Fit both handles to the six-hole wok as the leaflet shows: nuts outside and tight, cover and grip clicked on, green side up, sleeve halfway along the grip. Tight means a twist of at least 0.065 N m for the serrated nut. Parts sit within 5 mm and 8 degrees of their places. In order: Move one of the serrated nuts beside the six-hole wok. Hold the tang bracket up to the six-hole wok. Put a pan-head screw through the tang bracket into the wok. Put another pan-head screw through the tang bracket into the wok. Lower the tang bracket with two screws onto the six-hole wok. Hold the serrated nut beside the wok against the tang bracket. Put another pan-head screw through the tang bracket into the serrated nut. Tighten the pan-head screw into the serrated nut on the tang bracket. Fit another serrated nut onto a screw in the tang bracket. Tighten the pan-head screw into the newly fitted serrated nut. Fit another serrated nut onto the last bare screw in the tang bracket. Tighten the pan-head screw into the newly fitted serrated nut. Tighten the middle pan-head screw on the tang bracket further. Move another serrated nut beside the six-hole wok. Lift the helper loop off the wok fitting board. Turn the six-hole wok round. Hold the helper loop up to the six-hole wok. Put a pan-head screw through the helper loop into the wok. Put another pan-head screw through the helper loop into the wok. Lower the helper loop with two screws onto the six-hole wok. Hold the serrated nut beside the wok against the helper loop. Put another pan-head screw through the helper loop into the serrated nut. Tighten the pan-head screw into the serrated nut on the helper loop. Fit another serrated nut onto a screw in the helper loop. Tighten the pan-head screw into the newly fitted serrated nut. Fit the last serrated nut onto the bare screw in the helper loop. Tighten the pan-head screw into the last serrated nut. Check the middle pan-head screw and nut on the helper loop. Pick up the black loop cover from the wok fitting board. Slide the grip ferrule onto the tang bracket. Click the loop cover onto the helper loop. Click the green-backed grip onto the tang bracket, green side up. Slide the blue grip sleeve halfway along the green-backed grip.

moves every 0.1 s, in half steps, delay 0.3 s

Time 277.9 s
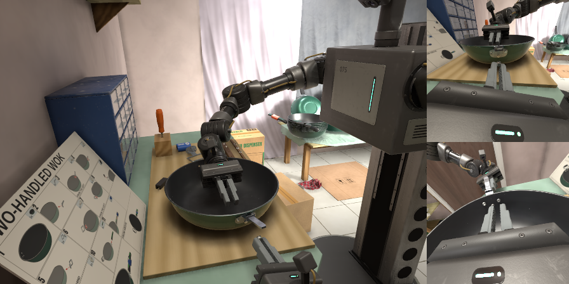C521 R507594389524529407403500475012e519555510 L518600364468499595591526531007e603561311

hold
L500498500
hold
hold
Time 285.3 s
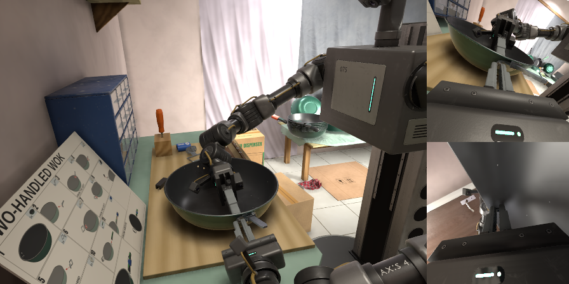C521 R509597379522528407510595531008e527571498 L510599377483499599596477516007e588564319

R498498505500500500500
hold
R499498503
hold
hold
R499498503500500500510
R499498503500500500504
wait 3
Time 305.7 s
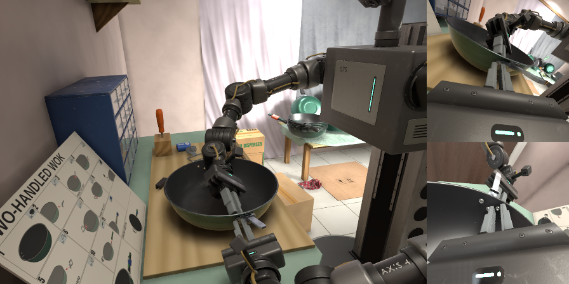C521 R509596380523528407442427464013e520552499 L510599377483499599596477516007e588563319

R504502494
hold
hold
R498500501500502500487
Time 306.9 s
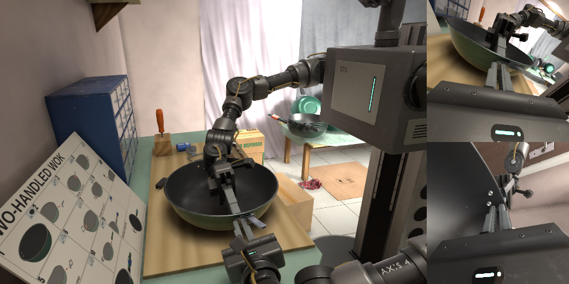C521 R509597379523528407492405469008e520548495 L510599377483499599596477516007e588563319

R501498502526532393500
R500498500526532395500
R500498500526532395500
R500496500526532395500
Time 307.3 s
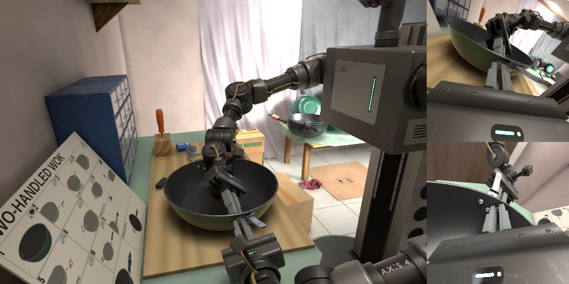C521 R509597379523529407428440464008e521552498 L510599377483499599596477516007e588563319

R500498500526534395500 L501500502
R500496500526534395500
R500498500526532395500
R500498500524532394500
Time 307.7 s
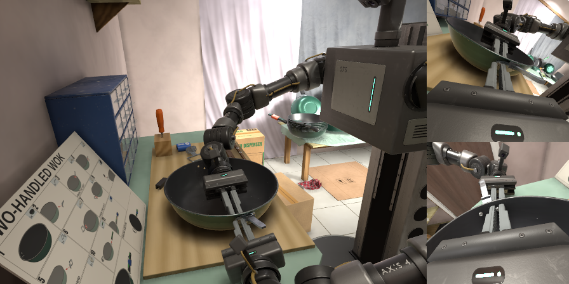C521 R509597379523529407403513480008e522558500 L510599377483499599596477517007e588563319

R500498500525532396500
R500498500526534393500
R500496500526532395500
R500498500524530401500
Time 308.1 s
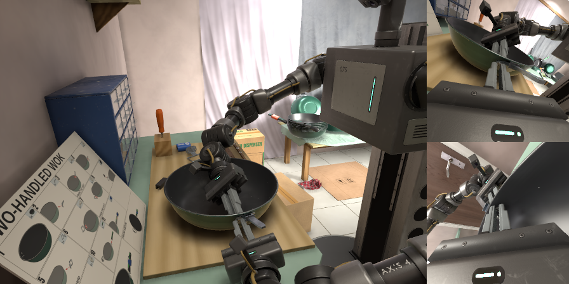C521 R509597379523528407437577508008e524564500 L510599377483499598596477517007e588563319

R500498500516520435500
hold
hold
hold
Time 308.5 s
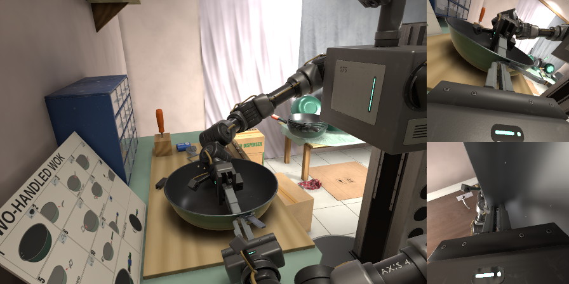C521 R509597379523528407499596529008e527570498 L510599377483499599596477517007e588563319

R500498500500500500510
R498498501500500500504
hold
hold
R501500502
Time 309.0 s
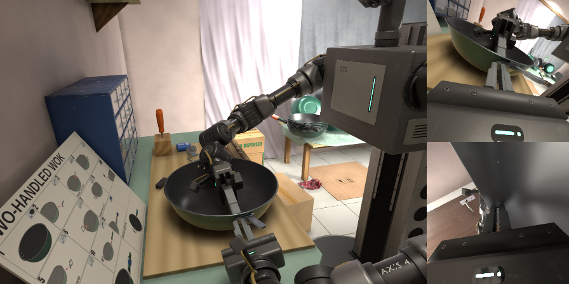C521 R509597379523529407510594532008e527571497 L510599377483499599596477517007e588563319

R501498506
R499498507493494523500
R499498507482482561500
R501498502477472592500
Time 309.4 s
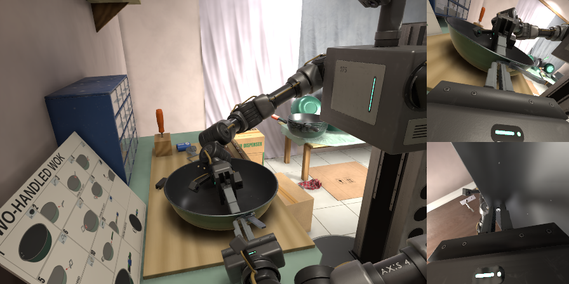C521 R509597379523529407510594531012e527570497 L510599377483499599596477516007e588563319

R501498502473468603500
R502500499472468606500
R501500502472468606500
R498500501473468607500
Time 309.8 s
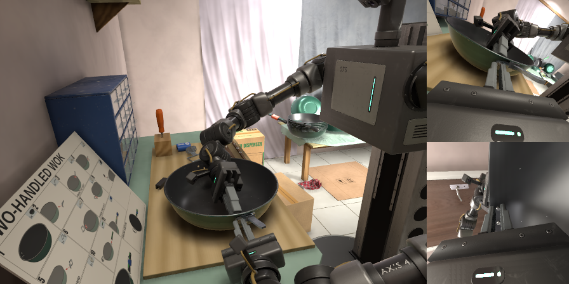C521 R509596380522528407463591519012e525568500 L510599377483499599596477516007e588563319

R499500503474468605500
R501500502472468606500
R501498502472468606500
R500498500472468606500
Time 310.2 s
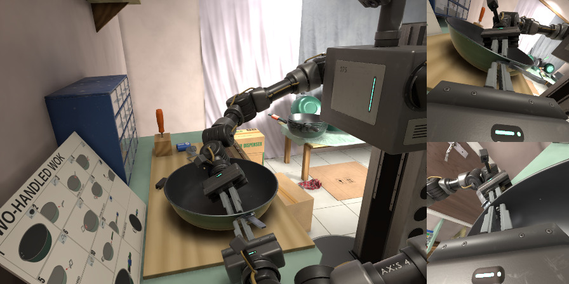C521 R509596380523528407409541491012e523562501 L510599377483499599596477516007e588563319

R502500499474468605500
R500500500474468605500
R500500500474468605500
R500500500472468606500
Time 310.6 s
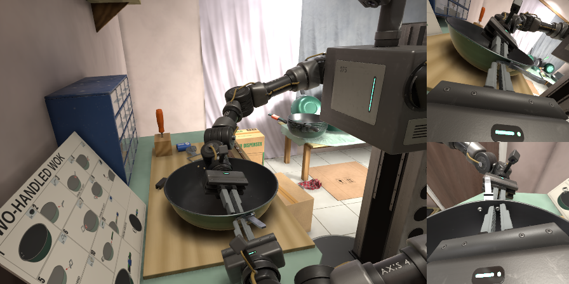C521 R509596380523528407408475470012e521556501 L510599377483499599596477516007e588563319

R500500500473468603500
R502500499479474583500
R502500495489486543500
R504500494
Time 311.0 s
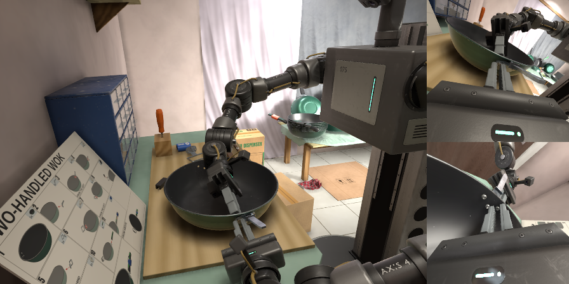C521 R509596380523528407468412465012e520550498 L510599377483499599596477516007e588563319

hold
hold
R500500500500500500488
hold
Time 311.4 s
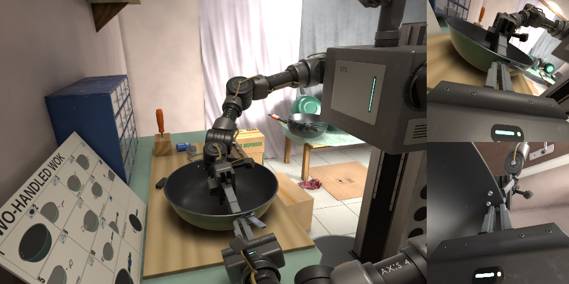C521 R509596379523528407497405470012e520547495 L510599377483499599596477516007e588563319

hold
R500498500
R500498500501504493500
R500498500509514458500
R500498500520524420500
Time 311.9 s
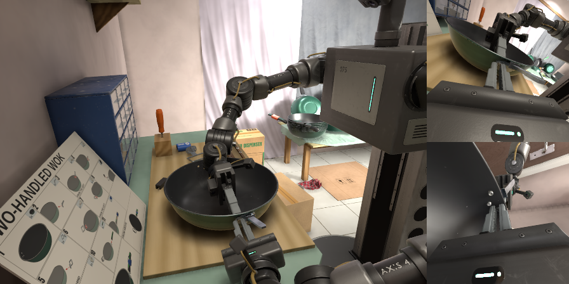C521 R509597379523529407497405470008e520547495 L510599377483499599596477516007e588563319

R500498500526530400500
R500498500526532395500
R500498500526534395500
R500498500526534393500
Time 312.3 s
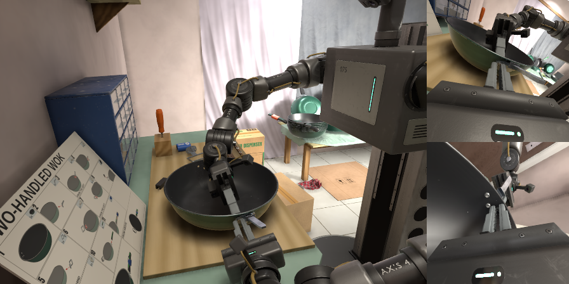C521 R509597379523529407469412465008e520549497 L510599377483499599596477516007e588563319

R500498500527534393500
R500498500526532395500
R500498500526532395500
R500498500526532395500
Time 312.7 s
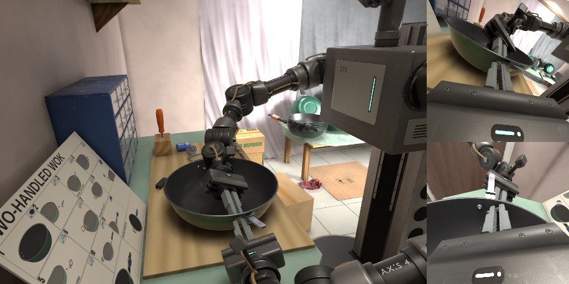C521 R509597379523529407417457466008e521555499 L510599377483499599596477516007e588563319

R500498500526532393500
R500498500526532395500
R500498500526534393500
R500498500526534395500
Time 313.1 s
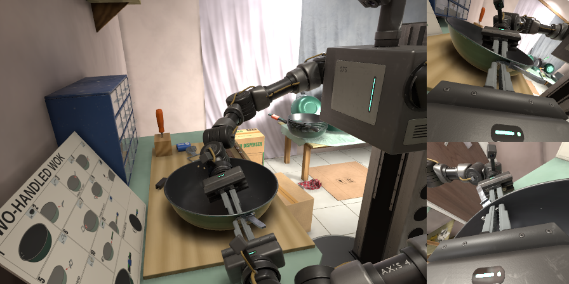C521 R509597379523529407409541490008e523561500 L510599377483499599596477516007e588563319

R500498500526534393500
R500498500524530401500
R500498500516520435500
hold
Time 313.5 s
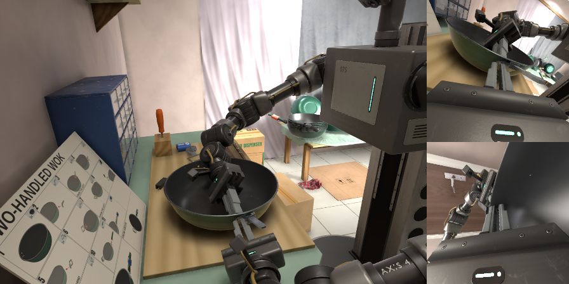C521 R509597379522528407462591518008e525568499 L510599377483499599596477516007e588563319

hold
hold
hold
hold
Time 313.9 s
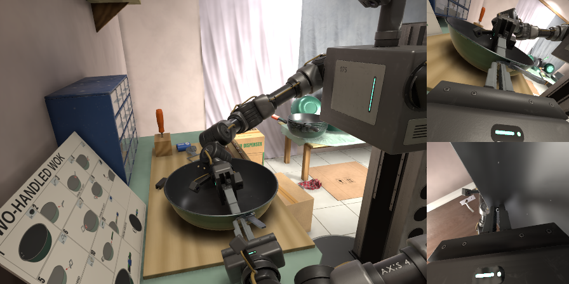C521 R509597379522529407510594532008e527571497 L510599377483499599596477516007e588563319

R500496500
R500496500499500498500
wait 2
R500496500498500501510
R500496500498500501505
hold
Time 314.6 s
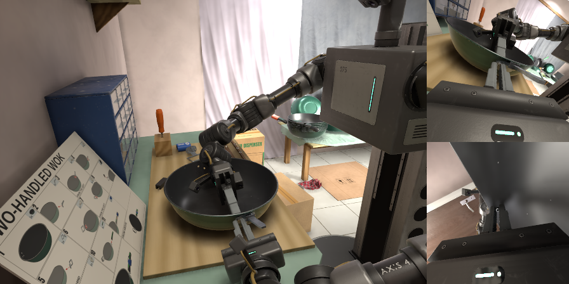C521 R509597379523529407510594532008e527570497 L510599377483499599596477516007e588563319

hold
hold
hold
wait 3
R500498504
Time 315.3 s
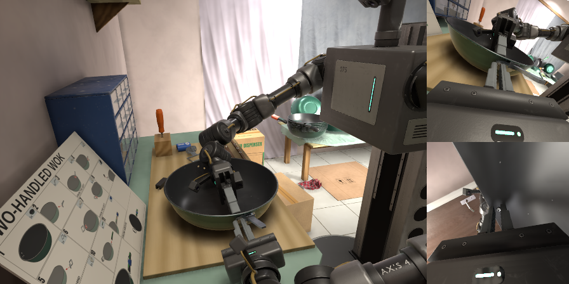C521 R509596379523529407510594531013e527570497 L510599377483499599596477516007e588563319

R499498507499498507500
R499498507488488541500
R500498504479476578500
R499498503474470600500
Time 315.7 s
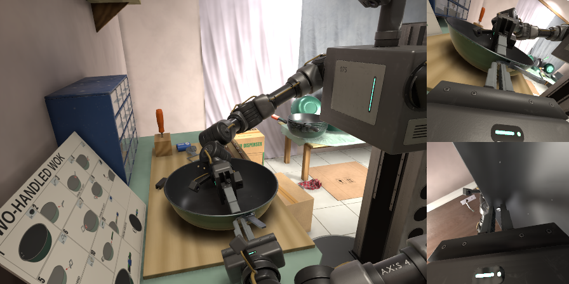C521 R509596379523528407510595531013e527570498 L510599377483499599596477516007e588563319

R501500502472468606500
R501500502472468606500
R500500500474468605500
R498500501473468607500
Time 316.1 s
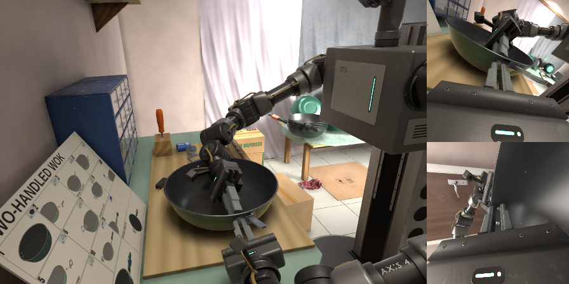C521 R509596380522528407454588515013e525567500 L510599377483499599596477516007e588563319

R500500500472468606500
R501500502474468605500
R503500501474468605500
R501498502472468606500
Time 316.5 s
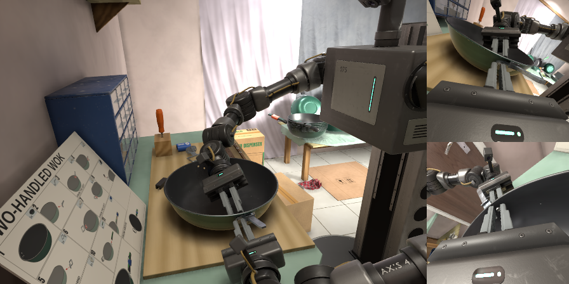C521 R509596380523528407406532487013e522561501 L510599377483499599596477516007e588563319

R500500500472468606500
R500500500472468606500
R500500500474468605500
R500498500474468605500
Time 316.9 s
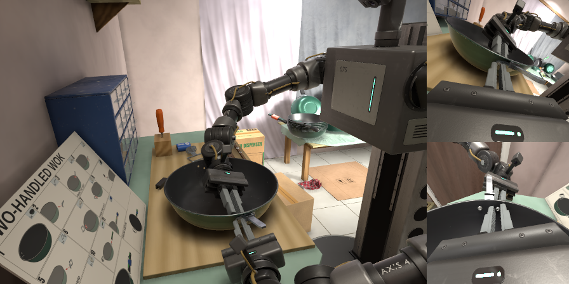C521 R509596380523528407416458467013e521555501 L510599377483499599596477516007e588563319

R500500500475470598500
R501502497483480563500
R502502495492492526500
R504500494
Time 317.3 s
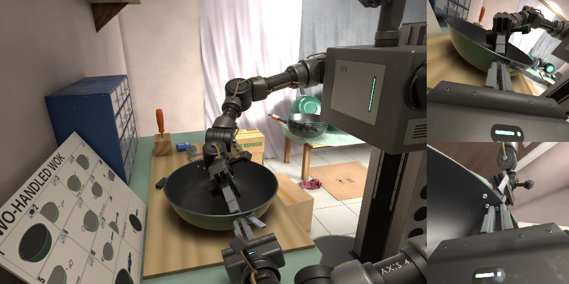C521 R509596380523528407477409466013e520549498 L510599377483499599596477516007e588563319

hold
hold
R500500500502500499487
hold
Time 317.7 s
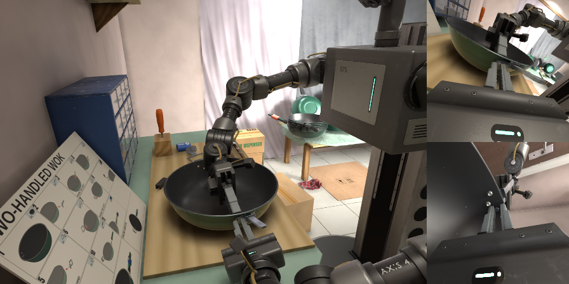C521 R509596379523528407497404471013e520547496 L510599377483499599596477516007e588563319

R500500500500500500500
hold
hold
hold
R500496500
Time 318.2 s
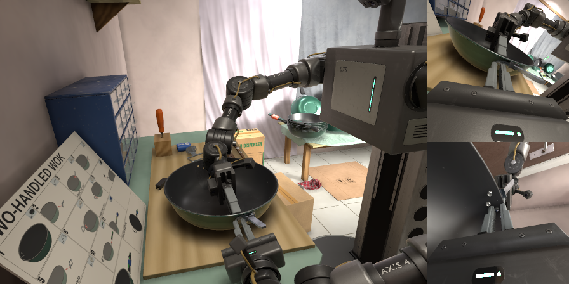C521 R509596379523529407497405470013e520547495 L510599377483499599596477516007e588563319

hold
R500496500501502493500
R500496500509512458500
R500496500518524421500
R500496500525532398500
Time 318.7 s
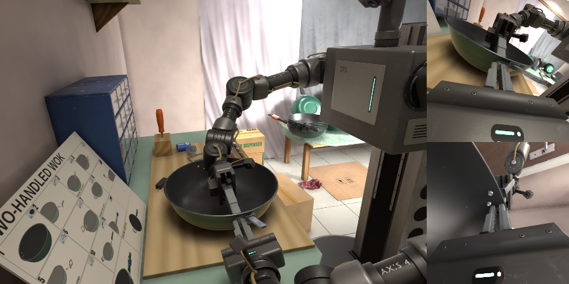C521 R509597379523529407497405470008e520547495 L510599377483499599596477516007e588563319

R500496500526534395500
R500496500526534393500
R500498500526532393500
R500498500527532393500
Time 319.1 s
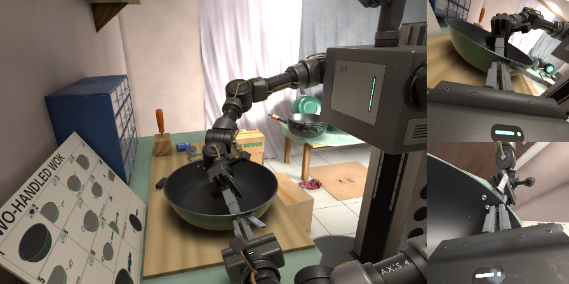C521 R509597379523529407451421463008e520550497 L510599377483499599596477516007e588563319

R500498500526532393500
R500498500526534393500
R500496500526534393500
R500496500527534393500
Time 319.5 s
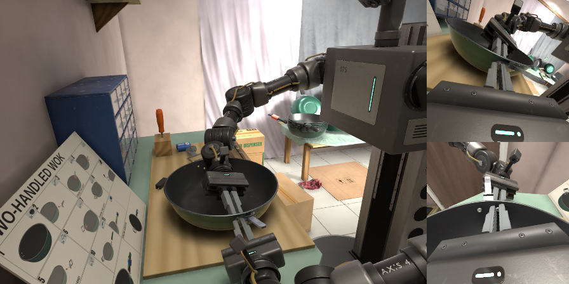C521 R509597379523529407406483471008e521556499 L510599377483499598596477517007e588563319

R502496499526532393500
R500496500526532393500
R500496500526534395500
R500498500526534395500
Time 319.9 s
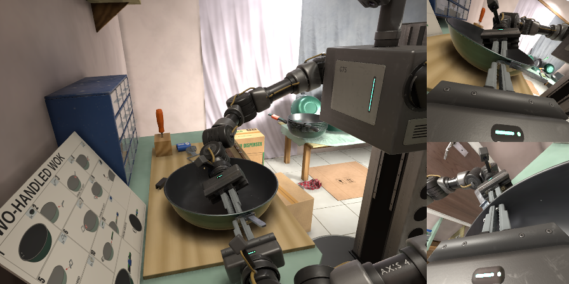C521 R509597379523529407418557497008e523563500 L510599377483499599596477517007e588563319

R500498500524530401500
R500498500514520436500
R500496500505508473500
hold
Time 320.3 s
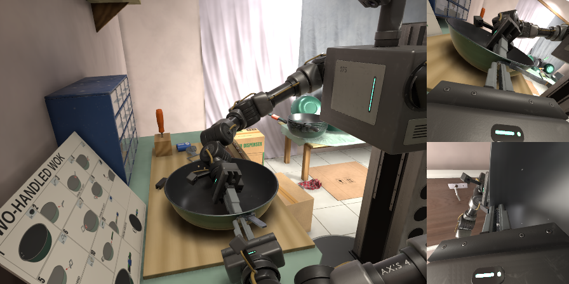C521 R509597379522529407480595525008e526569499 L510599377483499599596477516007e588563319

hold
hold
hold
hold
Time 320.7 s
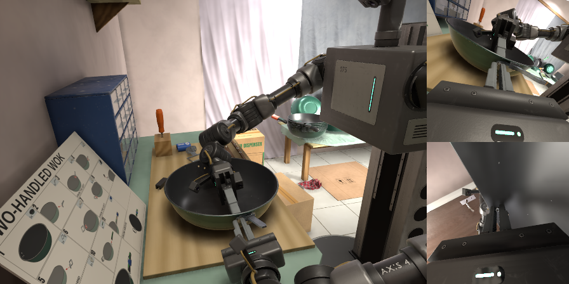C521 R509597379523529407510594531008e527570497 L510599377483499599596477516007e588563319

hold
hold
R500496500500500500510
R500496500499500498505
hold
R501502502
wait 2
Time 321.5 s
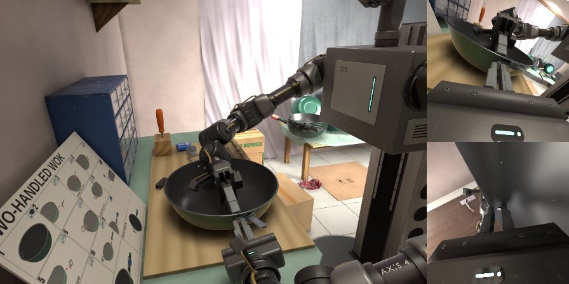C521 R509596379523529407510594531018e527570497 L510599377483499599596477516007e588563319

R501498502
R499498507
R499496507493494523500
R498498505483482563500
R501498502475472593500
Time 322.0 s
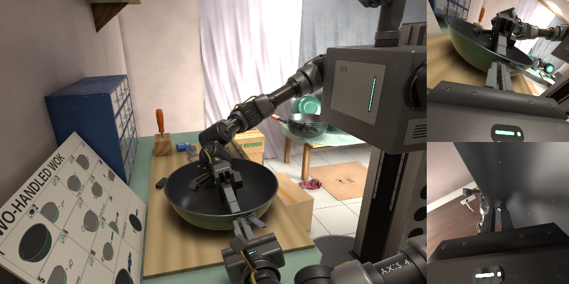C521 R509596379523528407511594531013e527570497 L510599377483499599596477516007e588563319

R501500502474468605500
R500500500474468605500
R500500500472468606500
R498500501472468606500
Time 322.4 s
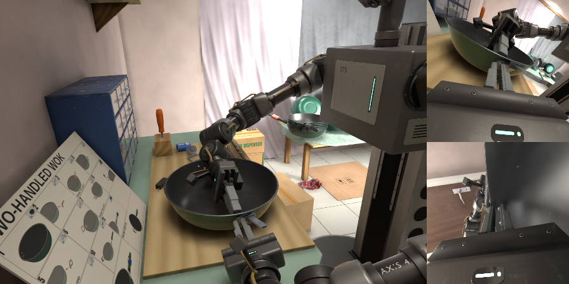C521 R509596380522528407472594521013e525568500 L510599377483499599596477516007e588563319

R501500502472468606500
R501500502472468606500
R501500502472468606500
R500500500474468605500
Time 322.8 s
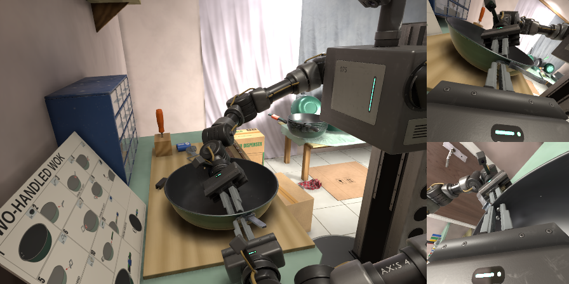C521 R509596380523528407414550494013e523562501 L510599377483499599596477516007e588563319

R502500499474468605500
R500500500472468606500
R498500501472468606500
R500500500473468603500
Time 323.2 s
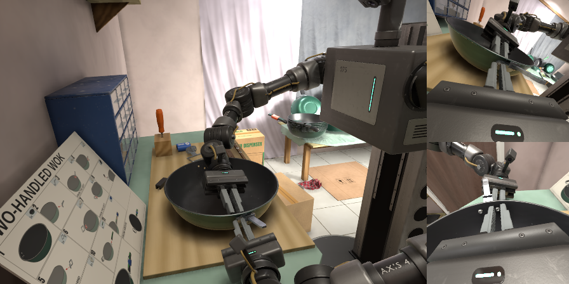C521 R509596380523528407408476470013e521556501 L510599377483499599596477516007e588563319

R500498500474468605500
R502500499479476583500
R502502495489488543500
R504502494
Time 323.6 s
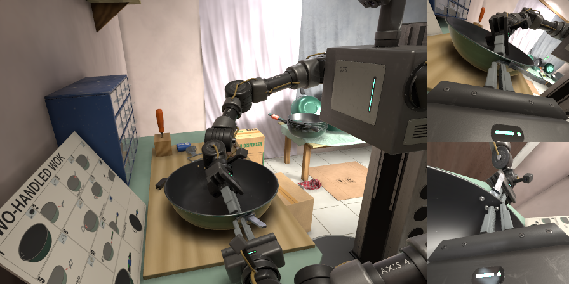C521 R509596380523528407458416464013e520550498 L510599377483499599596477516007e588563319

R502500495
hold
R503500497499500498487
hold
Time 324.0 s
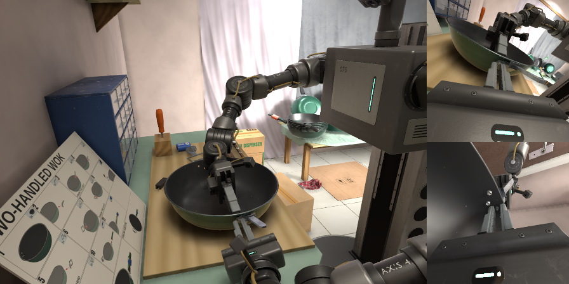C521 R509596379523528407497405470013e520547496 L510599377483499599596477517007e588563319

hold
hold
R502498495507506477500
R502498495515518438500
